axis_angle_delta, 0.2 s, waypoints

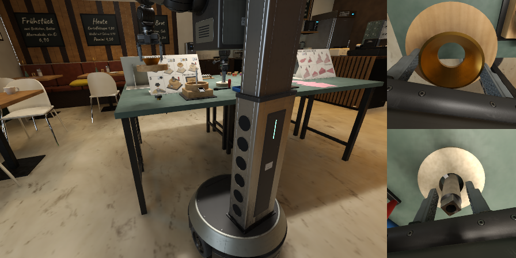R 663 -428 843, 0 0 -100, 86 -51 0, 50. L 467 254 1031, 0 0 -100, -47 -89 0, 102. Base. Camera -562 578 1049, 80 -45 -40, -50 -86 -4

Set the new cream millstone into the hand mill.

right position: -0.1 -0.1 0.0; rotation: -0.60 -0.80 0.08 0.1; gripper: 1.0
left position: -0.1 0.0 0.1; rotation: 0.69 -0.70 -0.19 0.3; gripper: 9.3
base: 0.0 0.0 0.0
